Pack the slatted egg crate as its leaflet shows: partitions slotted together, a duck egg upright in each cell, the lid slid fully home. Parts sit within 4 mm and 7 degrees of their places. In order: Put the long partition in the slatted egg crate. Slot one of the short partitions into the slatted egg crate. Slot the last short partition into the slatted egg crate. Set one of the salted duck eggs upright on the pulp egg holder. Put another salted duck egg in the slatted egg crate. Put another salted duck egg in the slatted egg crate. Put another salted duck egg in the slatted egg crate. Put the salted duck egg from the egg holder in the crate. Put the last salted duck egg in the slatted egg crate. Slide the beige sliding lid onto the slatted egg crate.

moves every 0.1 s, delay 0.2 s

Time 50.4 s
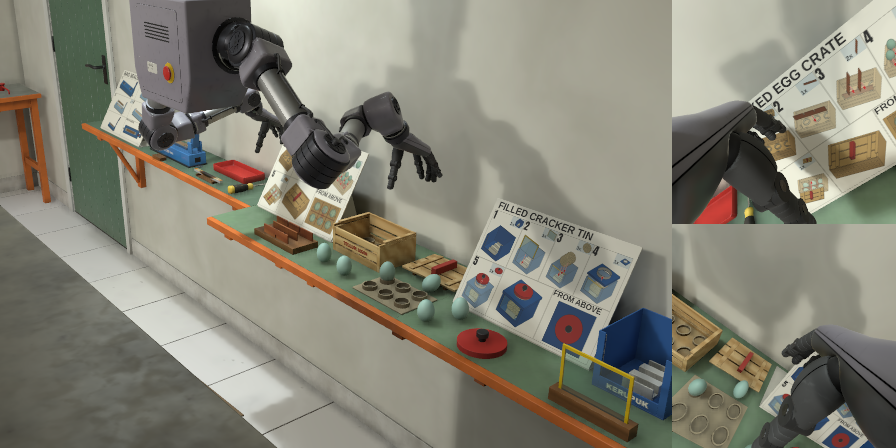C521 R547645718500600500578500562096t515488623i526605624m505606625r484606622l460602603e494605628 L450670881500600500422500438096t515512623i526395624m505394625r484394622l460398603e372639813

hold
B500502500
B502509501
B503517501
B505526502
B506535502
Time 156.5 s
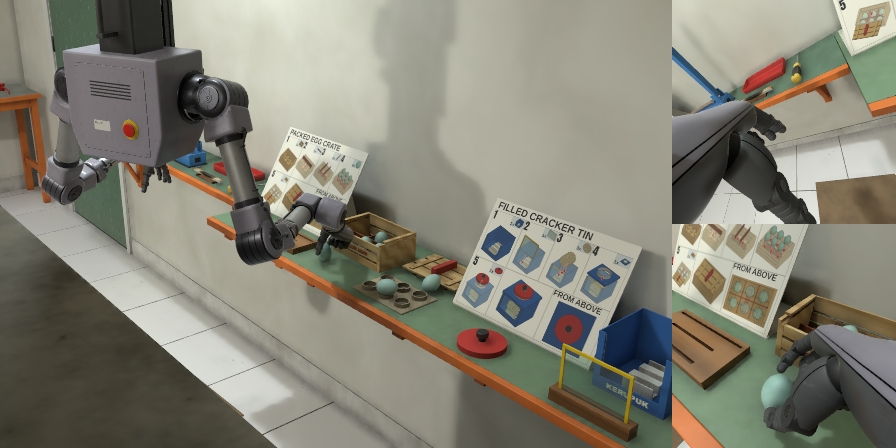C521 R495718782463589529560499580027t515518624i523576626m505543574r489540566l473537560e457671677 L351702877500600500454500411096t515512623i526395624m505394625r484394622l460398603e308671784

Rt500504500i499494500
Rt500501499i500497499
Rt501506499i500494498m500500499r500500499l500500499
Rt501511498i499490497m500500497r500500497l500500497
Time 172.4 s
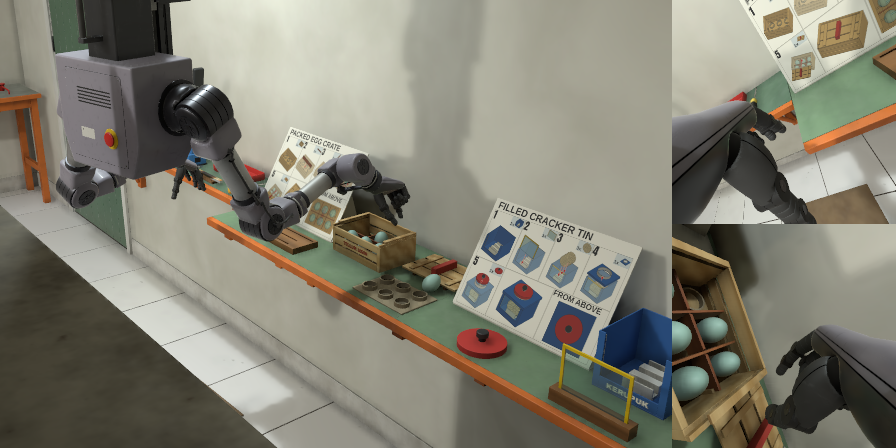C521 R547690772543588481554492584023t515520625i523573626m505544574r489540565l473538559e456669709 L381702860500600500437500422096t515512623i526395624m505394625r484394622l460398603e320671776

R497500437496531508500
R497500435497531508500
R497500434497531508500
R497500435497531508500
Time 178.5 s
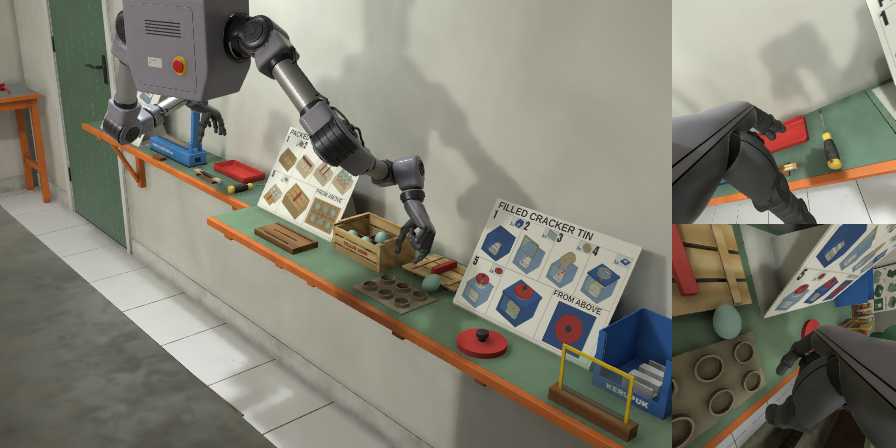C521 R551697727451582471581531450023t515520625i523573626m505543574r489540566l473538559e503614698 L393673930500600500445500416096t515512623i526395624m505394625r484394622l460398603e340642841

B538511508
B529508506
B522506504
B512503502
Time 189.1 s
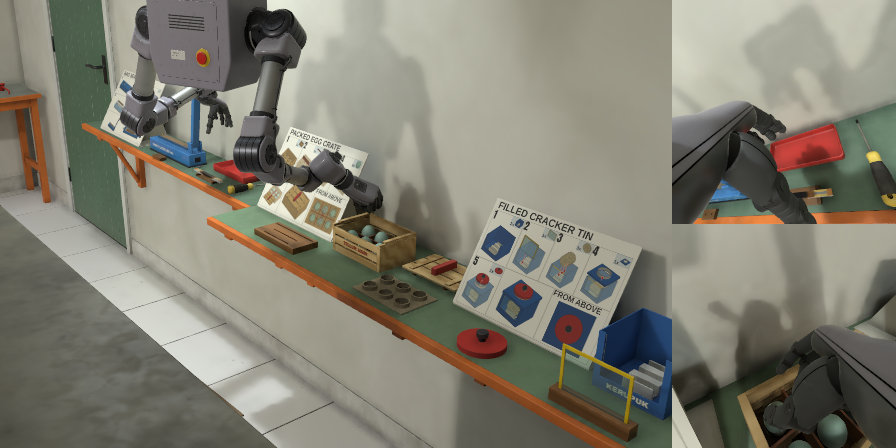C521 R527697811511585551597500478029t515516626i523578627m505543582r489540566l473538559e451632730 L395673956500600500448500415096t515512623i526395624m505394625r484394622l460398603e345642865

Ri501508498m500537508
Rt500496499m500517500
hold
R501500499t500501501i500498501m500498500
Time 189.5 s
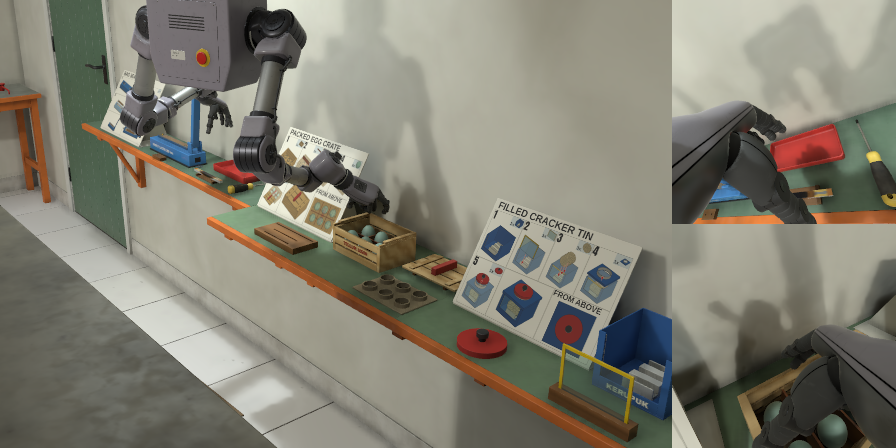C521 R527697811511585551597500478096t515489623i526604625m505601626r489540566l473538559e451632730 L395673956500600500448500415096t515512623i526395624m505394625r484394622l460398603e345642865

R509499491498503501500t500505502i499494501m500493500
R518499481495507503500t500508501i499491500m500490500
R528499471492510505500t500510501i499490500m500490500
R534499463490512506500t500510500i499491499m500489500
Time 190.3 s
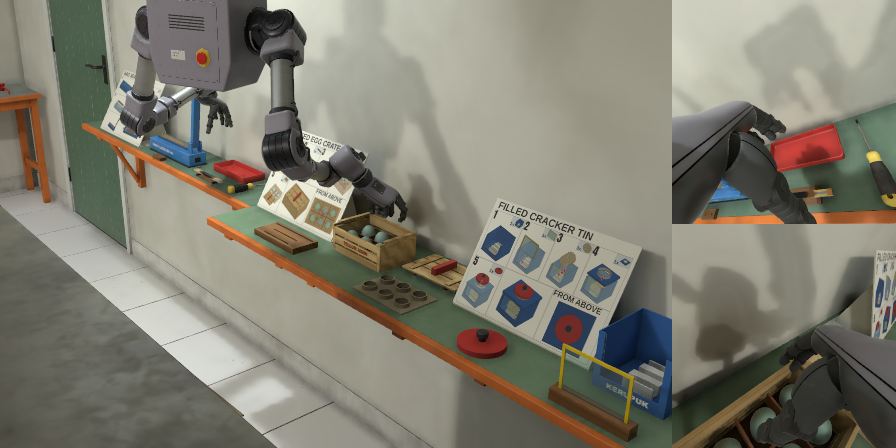C521 R543697794512592536591505459071t515503625i524589625m505589625r489540566l473538559e473626721 L395673956500600500448500415096t515512623i526395624m505394625r484394622l460398603e345642865

R541502458488515507500t500510500i499489500m500489500
R540505458488515507500t500510500i500495500m500495500
R539509460489514506500t500508500i500495500m500495500
R536512462489513505500t500501500i500498500
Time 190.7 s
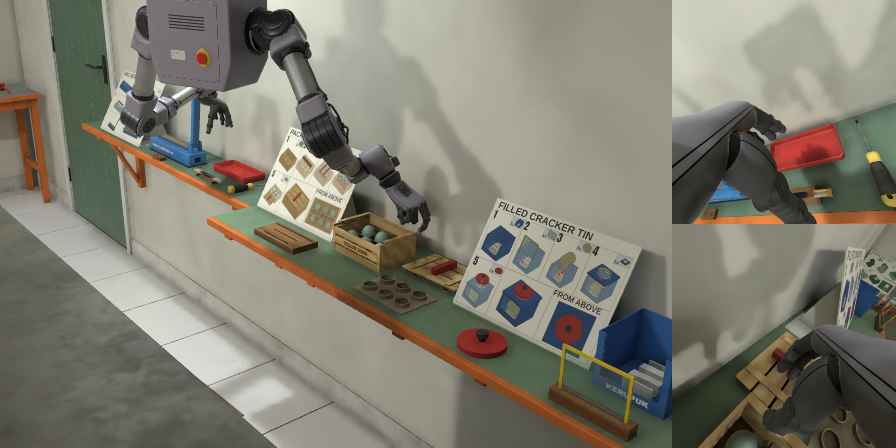C521 R558697778509597520581505441047t515514625i523577625m505577625r489540566l473538559e497615718 L395673956500600500448500415096t515512623i526395624m505394625r484394622l460398603e345642865

R528512470491511504500t500504499i500494499m500494499r500500498l500500499
R518510480494507503500t500502500i500498500m500498500r500500501l500500501
R509506490497504502500t500503500m500499500r500500501l500500501
Rt500506499i500498500m500498499r500500499l500500499
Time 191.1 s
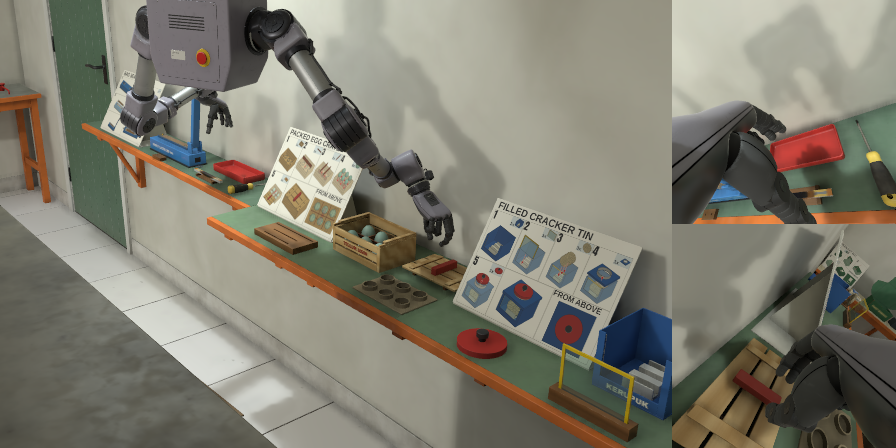C521 R575702759502600503566501425033t515522624i523570625m505570625r489540566l473538559e508614723 L395673956500600500448500415096t515512623i526395624m505394625r484394622l460398603e345642865

Rt499500500i500501500m500501500r500500499l500500499
Rt500499500i500501500r500500501
R501502500r500500501l500500501
R504511502
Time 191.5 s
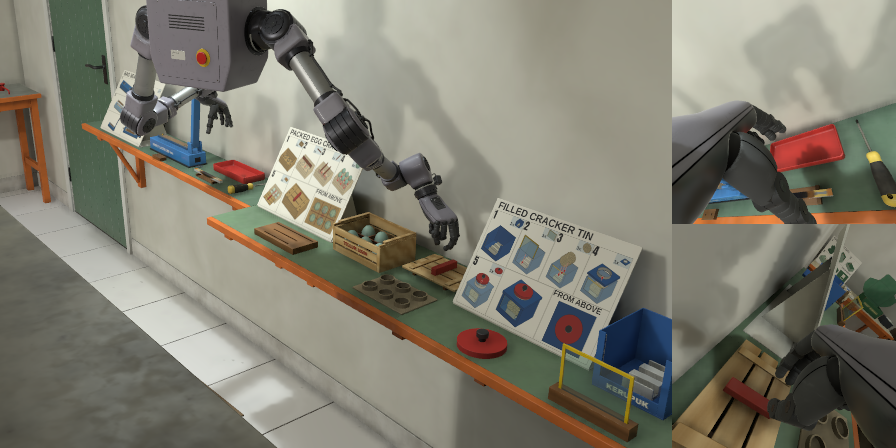C521 R577704756500600500563500422026t515527624i522568625m505568625r489540565l473538559e508616725 L395673956500600500448500415096t515512623i526395624m505394625r484394622l460398603e345642865

R506521504
R505529505
R504532504499500499500
R502528502
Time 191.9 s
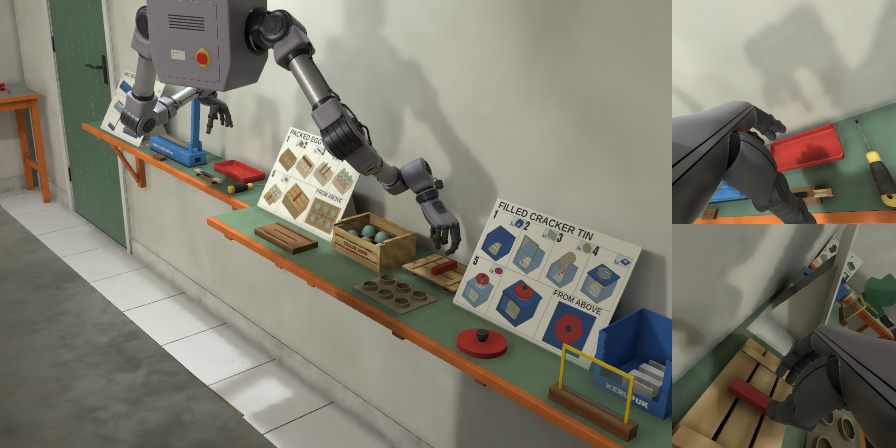C521 R579708757500600500563500422030t515524624i522569625m505569625r489540566l473538560e506622730 L395673956500600500448500414096t515512623i526395624m505394625r484394622l460398603e345642865

R500522501
R500512500
hold
hold
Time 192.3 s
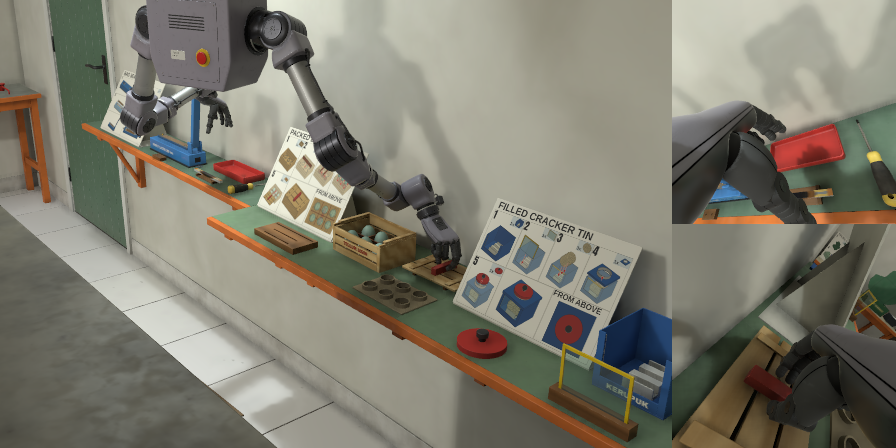C521 R580720758500600499563499422030t515524624i522570625m505569625r489540566l473538560e502632740 L395673956500600500448500414096t515512623i526395624m505394625r484394622l460398603e345642865

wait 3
Rt500503500i500497500m500497500
Rt500505500i500495500m500495500
Rm500495500
Rt500504500i500495500m500495500
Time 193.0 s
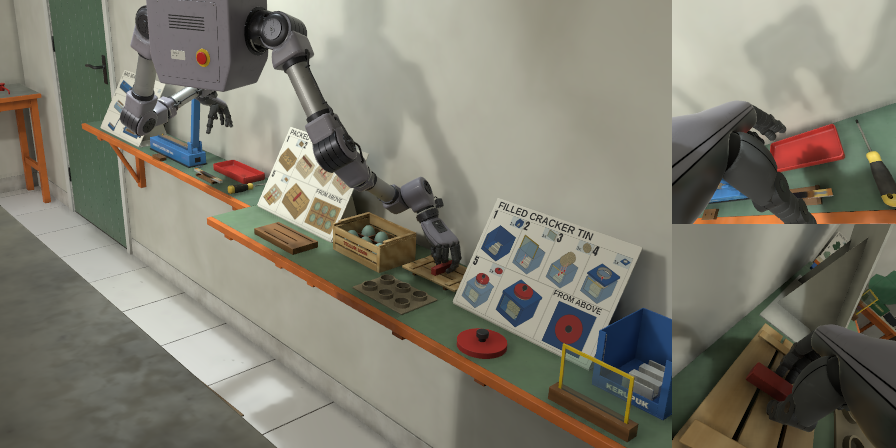C521 R580721758501600499563499422029t515525624i522569625m505569625r489540566l473538560e501633741 L395673956500600500448500415096t515512623i526395624m505394625r484394622l460398603e345642865

Rt500504500i500495500m500495500
Ri500495500m500495500
Rt500504500i500495500m500495500
Rt500503499i500498499m500498499
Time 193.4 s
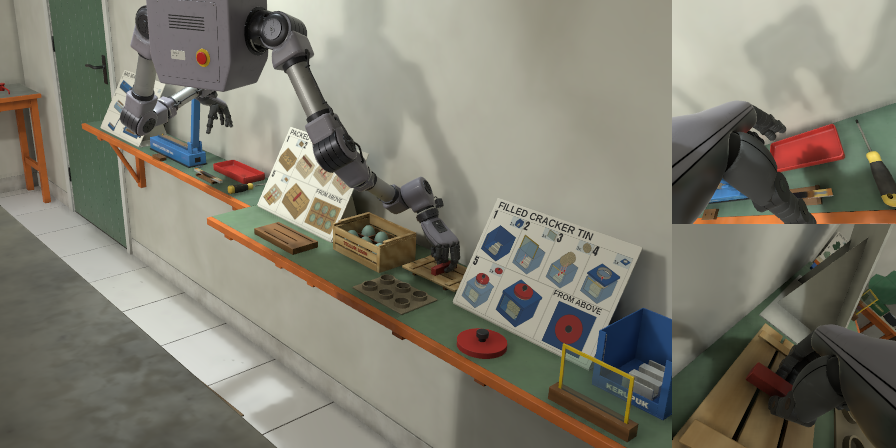C521 R580721758501600499563499422017t515530624i522563625m505563625r489540566l473538560e501633741 L395673956500600500448500415096t515512623i526395624m505394625r484394622l460398603e345642865

Rt501511496i500496498m500496497r500500498l500500498
Rt502519494i499492497m500492496r500500497
R500493500t502520493i499491497m500491496r500500497l500500497
R501480500501500500500r500500497
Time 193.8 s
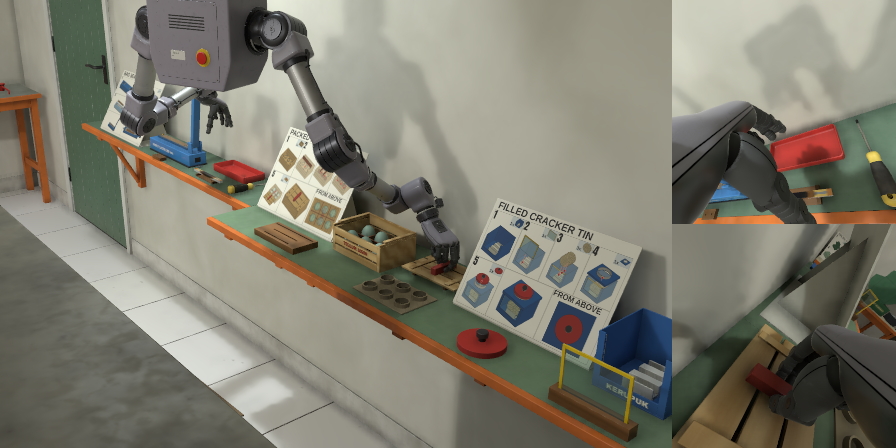C521 R580722758500600499563499422014t515532624i522561625m505561625r489540565l473538559e501633741 L395673956500600500448500415096t515512623i526395624m505394625r484394622l460398603e345642865

R498467497i499490497m500490496r500500497l500500498
R491455492r500500497l500500498
R478454489r500500497l500500498
R464462487
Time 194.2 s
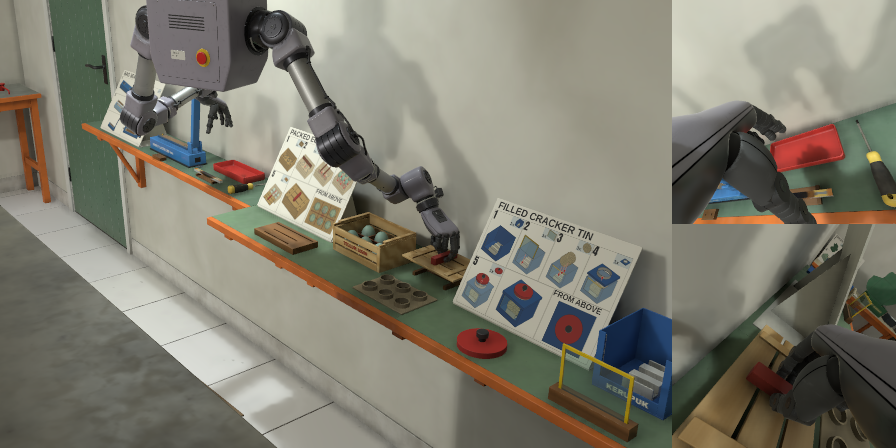C521 R579711757501600500563499422013t515533624i522561625m505561625r489540561l473538556e504627734 L395673956500600500448500415096t515512623i526395624m505394625r484394622l460398603e345642865

R452476488r500501497l500501498
R443486490
R440494493
R439498495r500501499l500501498
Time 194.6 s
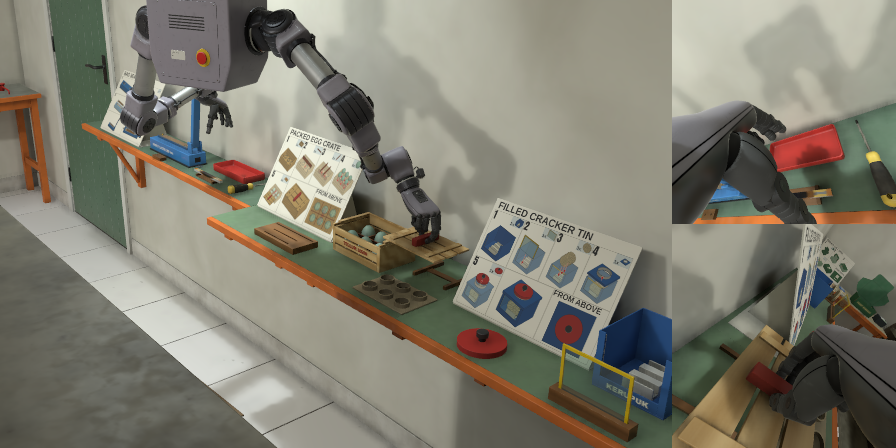C521 R562697752502600500563499423012t515533624i522561625m505560625r488541558l473538554e511601716 L395673956500600500448500415096t515512623i526395624m505394625r484394622l460398603e345642865

R440501501
R442501509500501501500
R443501520
R448500529
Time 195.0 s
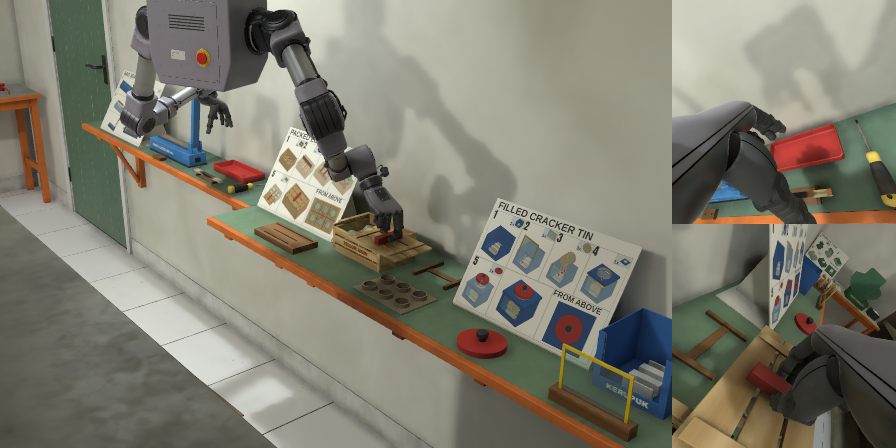C521 R536696751501600500563500422012t515533624i522561625m505560625r488542556l472539552e494603708 L395673955500600500448500415096t515512623i526395624m505394625r484394622l460398603e345642865

R453500534500501500500
R457501538
R464501535501501500500
R474500527
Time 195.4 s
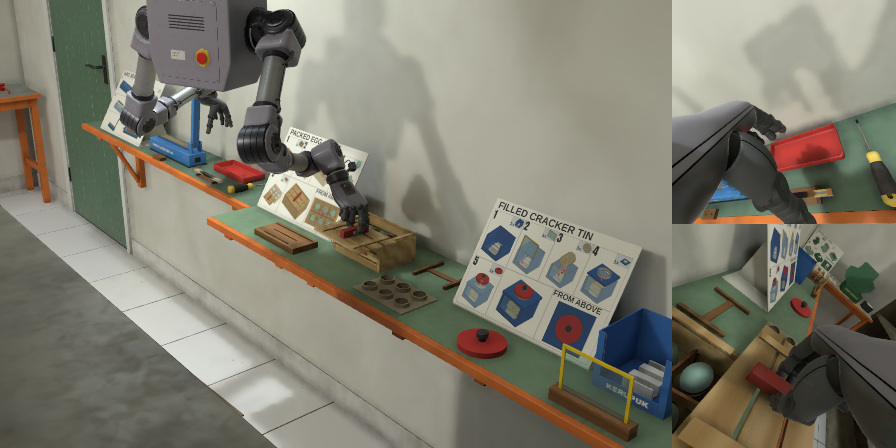C521 R516695762500600500562500422012t515533624i522561625m505560625r488542556l472539551e455622718 L395673956500600500448500414096t515512623i526395624m505394625r484394622l460398603e345642865

R484500516
hold
R499500501
hold
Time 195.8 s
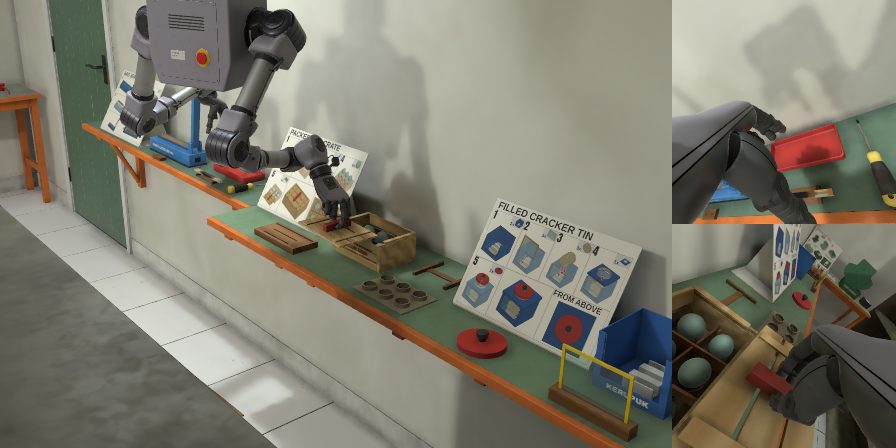C521 R504696774500600500561500421012t515533624i522561625m505560625r488542556l472539551e433630736 L395673956500600500448500414096t515512623i526395624m505394625r484394622l460398603e345642865

hold
R505508502501499502500
R509515504503498503500
R507514504502498502500
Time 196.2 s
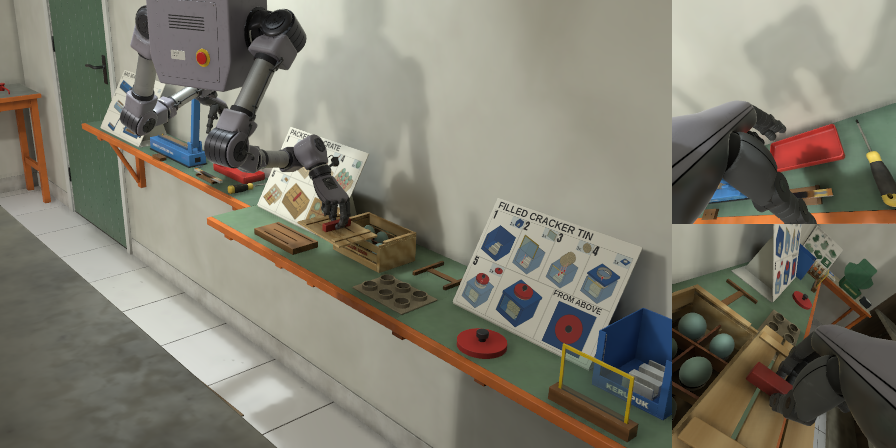C521 R504696775500600501561501421012t515533624i522561625m505560625r488542556l472539551e432630737 L395673956500600500448500415096t515512623i526395624m505394625r484394622l460398603e345642865

R502510501
R499507501
R500505500
R502503499
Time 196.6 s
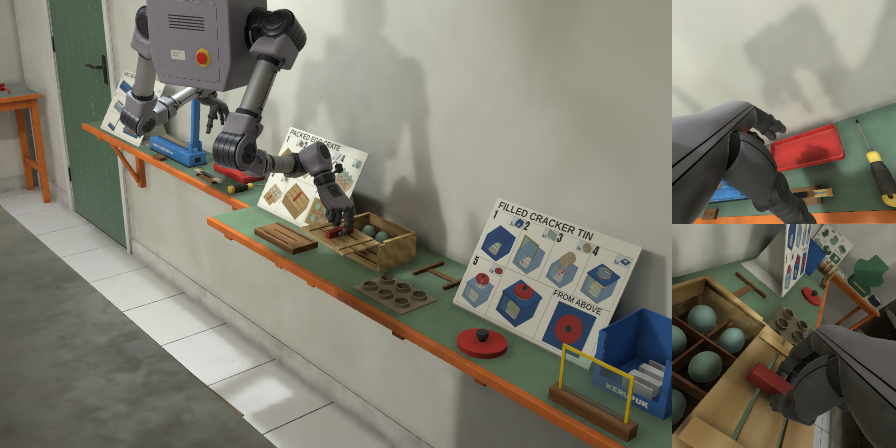C521 R506702776497600503563504423012t515533624i522561625m505560625r488542556l472539551e437632736 L395673956500600500448500415096t515512623i526395624m505394625r484394622l460398603e345642865

R503501498
R502502499498500499500
R500504501497500498500
R500504503497500497500
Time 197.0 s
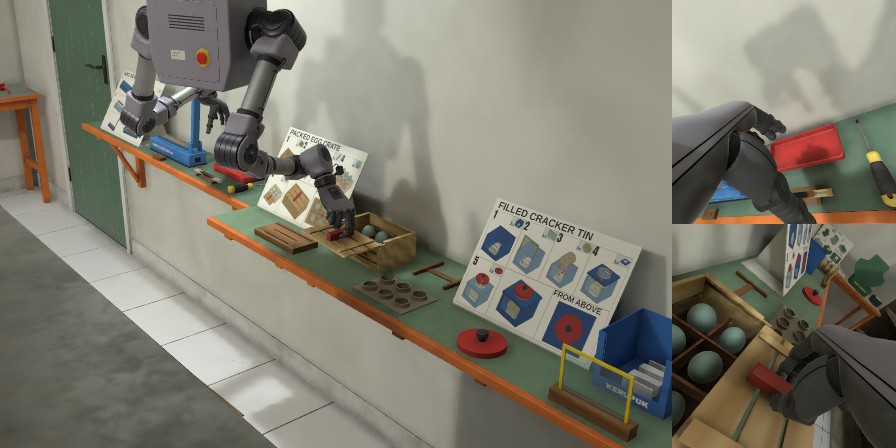C521 R507703775498600502563503423013t515533624i522560625m505560625r488542556l472539551e438632736 L395673956500600500448500415096t515512623i526395624m505394625r484394622l460398603e345642865

R500503502
R500502501499500499500
hold
hold
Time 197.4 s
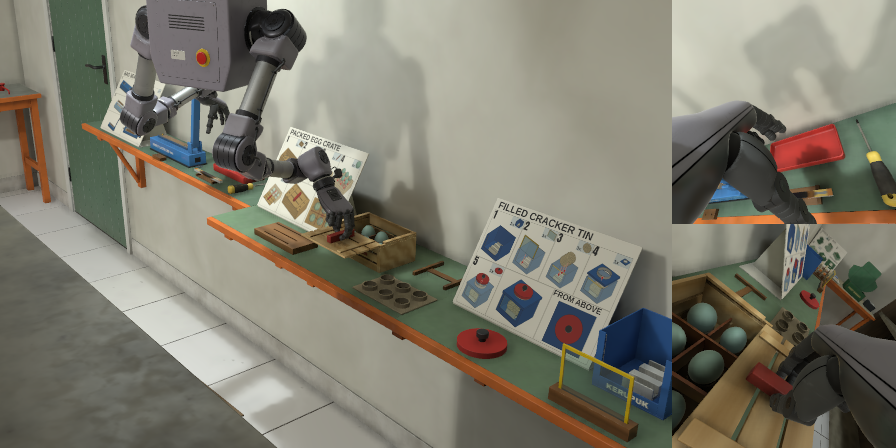C521 R507705776501600499563499423013t515533624i522560625m505560625r488542556l472539551e437633739 L395673956500600500448500415096t515512623i526395624m505394625r484394622l460398603e345642865

hold
R501500501
R503499502
R504499503500499500500
R504500504
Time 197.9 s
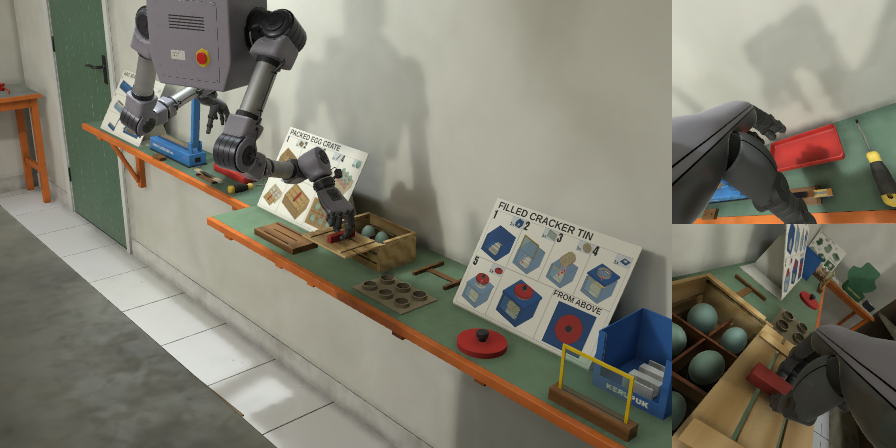C521 R507705776501600498563498422012t515533624i522560625m505560625r488542556l472539551e437634739 L395673956500600500448500415096t515512623i526395624m505394625r484394622l460398603e345642865

R504500504
R505500504
R505500503
R504499503500500499500
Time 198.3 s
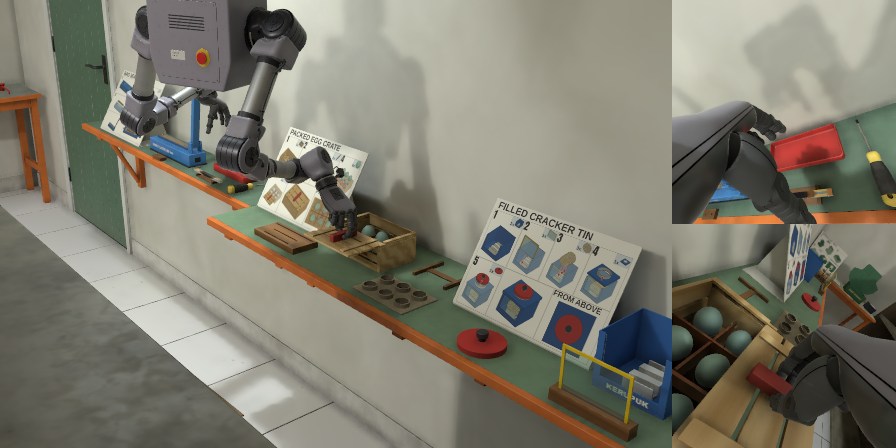C521 R509705778501600498564498423012t515533624i522560625m505560625r488542556l472539551e439635740 L395673956500600500448500415096t515512623i526395624m505394625r484394622l460398603e345642865

R504499503
hold
hold
R500500500
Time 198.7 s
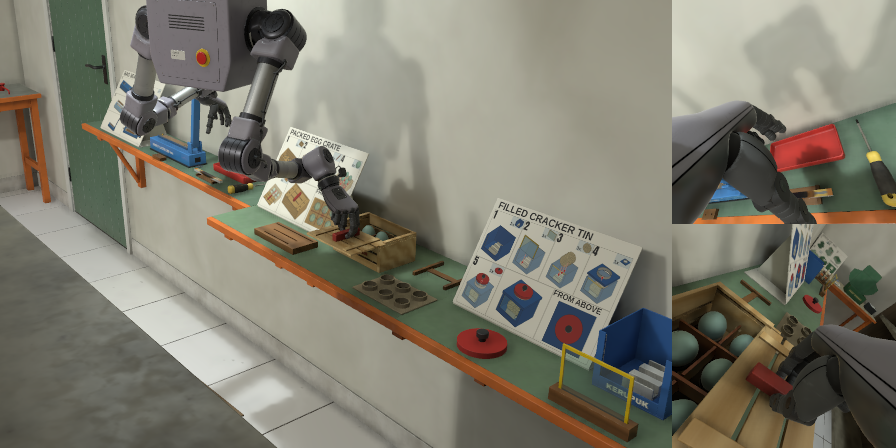C521 R511705779502600498564498423012t515533624i522560625m505560625r488542556l472539551e440636741 L395673956500600500448500415096t515512623i526395624m505394625r484394622l460398603e345642865

hold
R501500501
R505499505501501499500
R511499509
R518499514501500500500
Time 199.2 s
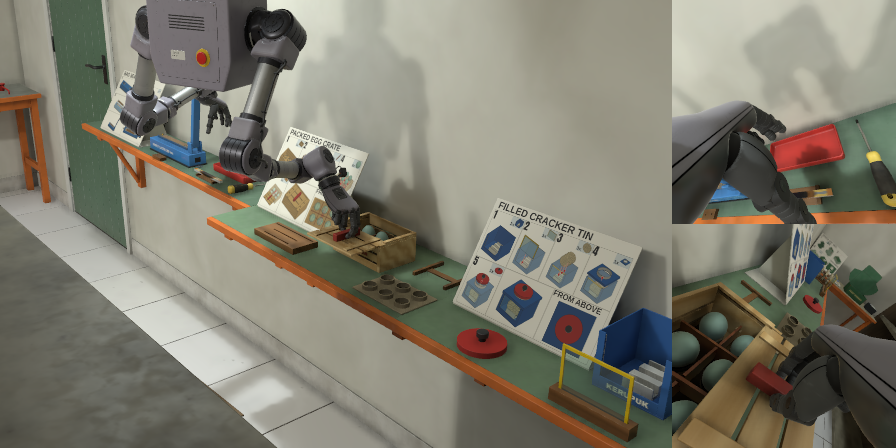C521 R511705780502600499564498423012t515533624i522560625m505560625r488542556l472539551e441636741 L395673956500600500448500415096t515512623i526395624m505394625r484394622l460398603e345642865

R522499517
R524500518
R524500519
R521499517
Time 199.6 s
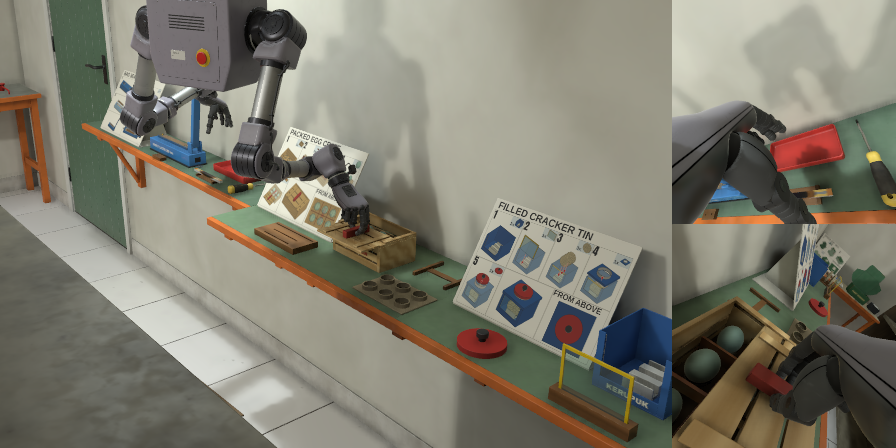C521 R519705786503600500563498423013t515533624i522560625m505560625r488542556l472539551e448640745 L395673956500600500448500415096t515512623i526395624m505394625r484394622l460398603e345642865

R518499514
R514499510
R511499508
R507500506
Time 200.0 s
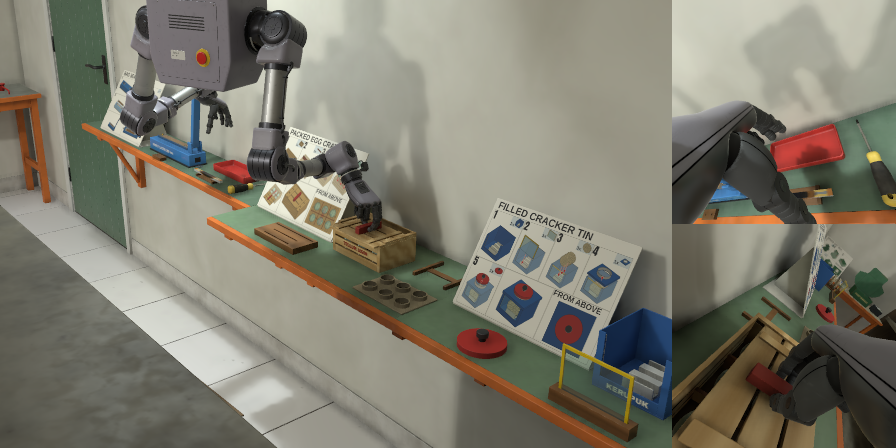C521 R528705793502600500563498423013t515533624i522560625m505560625r488542556l472539551e457644751 L395673956500600500448500414096t515512623i526395624m505394625r484394622l460398603e345642865

R504500504
R503500502
R503500502
R502499501
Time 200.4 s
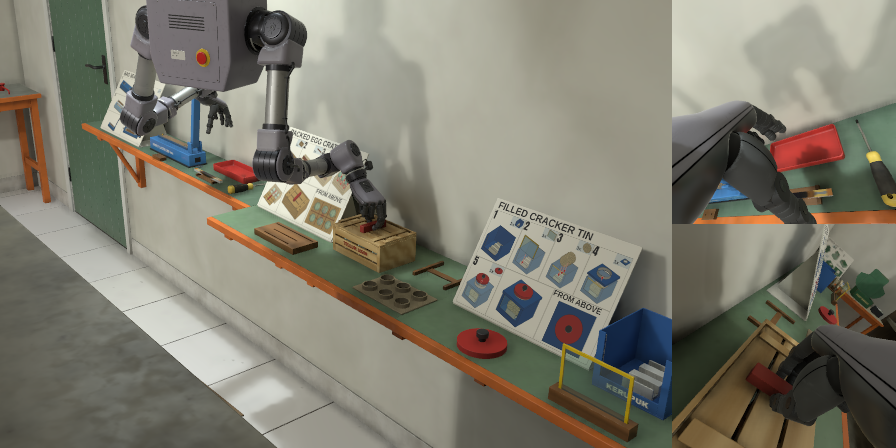C521 R531705795502600500563498423013t515533624i522560625m505560625r488542556l472539551e461646753 L395673956500600500448500415096t515512623i526395624m505394625r484394622l460398603e345642865

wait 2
Rt502514496i499492497m500493497r500501500l500501500
Rt500505499i500497499m500498499
Rt500499500i500501500m500501500r500499500l500499500
R501500501r500499500l500499500
Ri500501500m500501500
R500500500t501500500i500501500m500501500
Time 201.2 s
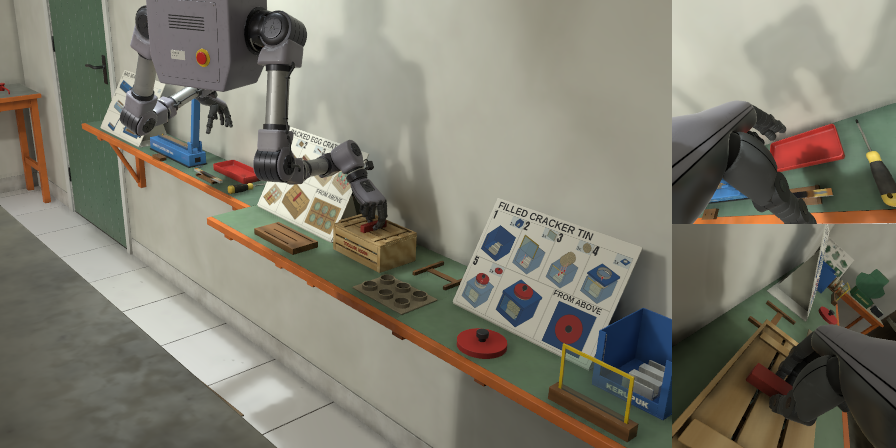C521 R531705795502600500563498423014t515532624i522561625m505561625r488543556l472540551e461646754 L395673956500600500448500415096t515512623i526395624m505394625r484394622l460398603e345642865

Rt500498500i500503500m500503500
Rt500493500i501507500m500507500r500499503l500499502
Rt500492500i501507500m500508500r500499505l500499505
Rt500495500r500500506l500499506
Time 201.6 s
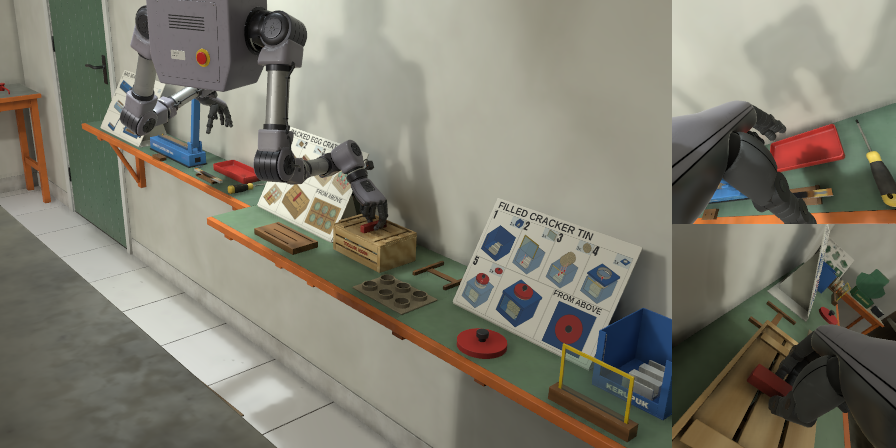C521 R532705796503600500563498423019t515529624i522564625m505564625r488542556l473539551e461646754 L395673956500600500448500415096t515512623i526395624m505394625r484394622l460398603e345642865

Rr500499506l500499505
Rr500499505l500500503
R500498500l500500502
R500486500
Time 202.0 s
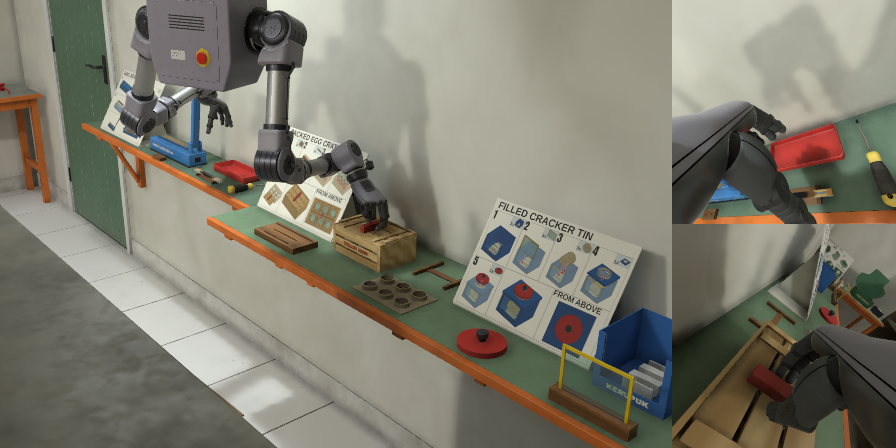C521 R532705796503600500563498423032t515523624i523570625m505571625r489540564l473537558e461646754 L395673956500600500448500415096t515512623i526395624m505394625r484394622l460398603e345642865

R500471500
R500460500
R500455500
R500460500
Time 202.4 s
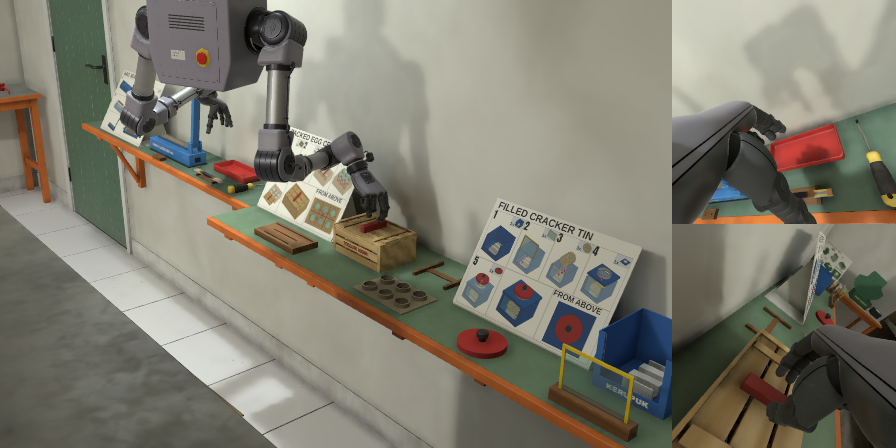C521 R532696795503600500563498423032t515523624i523570625m505571625r489540566l473538559e462645752 L395673956500600500448500415096t515512623i526395624m505394625r484394622l460398603e345642865

R500468500
R500483500
hold
hold
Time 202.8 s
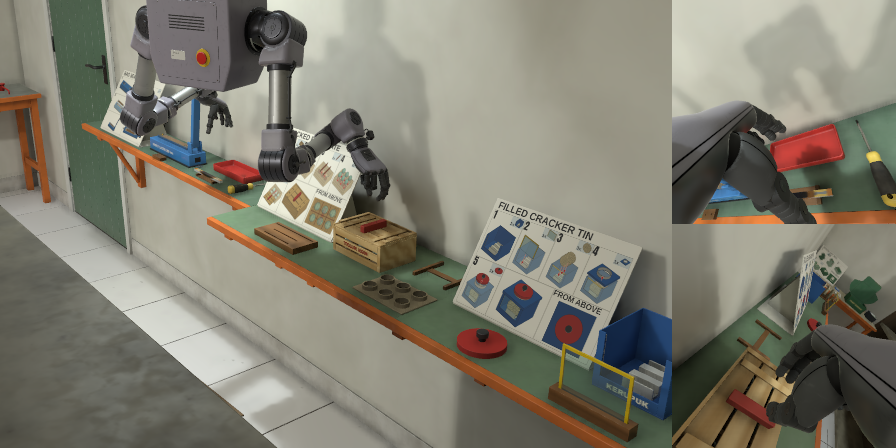C521 R532681795503600500563498423032t515523624i523570625m505571625r489540566l473538559e464645751 L395673956500600500448500415096t515512623i526395624m505394625r484394622l460398603e345642865

hold
hold
hold
hold
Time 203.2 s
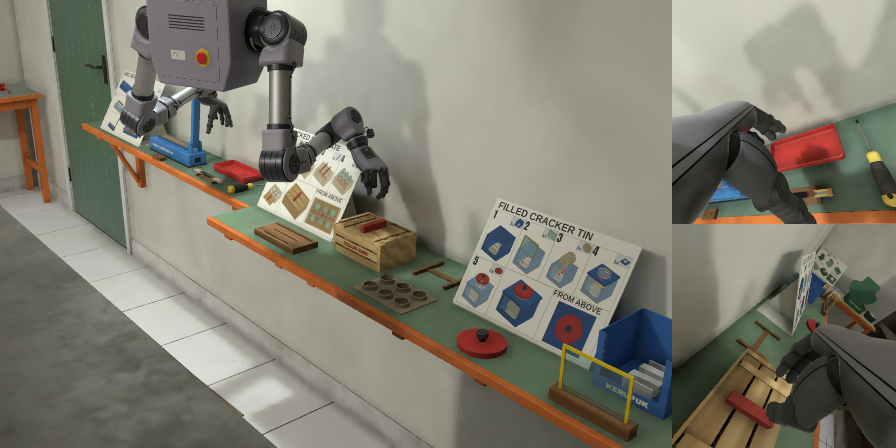C521 R532680795503600500563498423032t515523624i523570625m505571625r489540566l473538559e465645751 L395673956500600500448500415096t515512623i526395624m505394625r484394622l460398603e345642865

hold
hold
hold
hold
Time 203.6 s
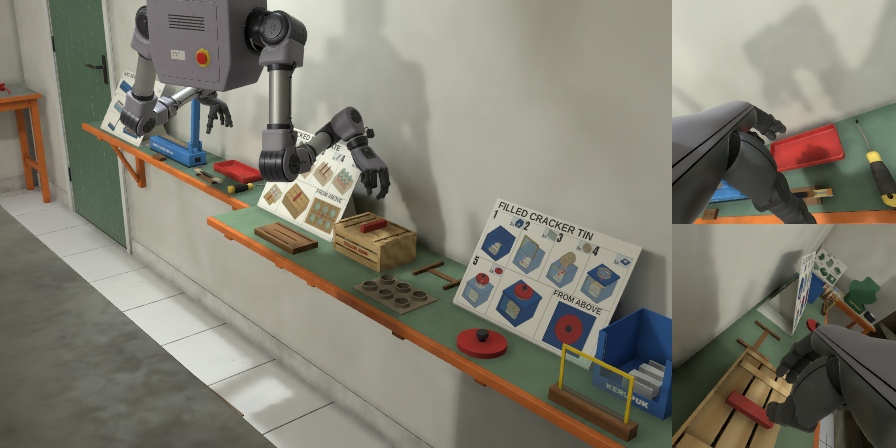C521 R532680795503600500563498423032t515523624i523570625m505571625r489540566l473538559e465645751 L395673956500600500448500415096t515512623i526395624m505394625r484394622l460398603e345642865

done
